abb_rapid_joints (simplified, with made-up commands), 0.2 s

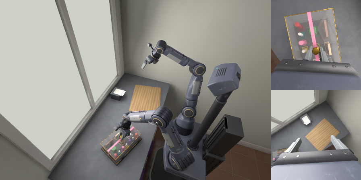R joints 2 6 22 62 -41 94 34, 463 -323 512, 41 -23 -88, -49 -87 0, 105. L joints -38 42 -29 98 -27 45 87, 513 151 120, 20 27 -94, 80 -60 0, 23. Torso joints 501. Base. Camera 219 627 1169, 25 -67 -70, -94 -35 0
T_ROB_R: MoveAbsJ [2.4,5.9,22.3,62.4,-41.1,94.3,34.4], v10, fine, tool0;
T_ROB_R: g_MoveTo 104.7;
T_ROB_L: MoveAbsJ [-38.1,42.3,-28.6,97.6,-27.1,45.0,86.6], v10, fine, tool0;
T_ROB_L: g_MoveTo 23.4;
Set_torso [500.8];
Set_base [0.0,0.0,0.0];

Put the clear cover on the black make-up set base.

T_ROB_R: MoveAbsJ [2.4,6.0,22.3,62.3,-41.1,94.4,34.4], v10, fine, tool0;
T_ROB_L: MoveAbsJ [-38.0,42.5,-28.6,97.7,-27.1,44.8,86.7], v10, fine, tool0;
T_ROB_L: g_MoveTo 49.4;
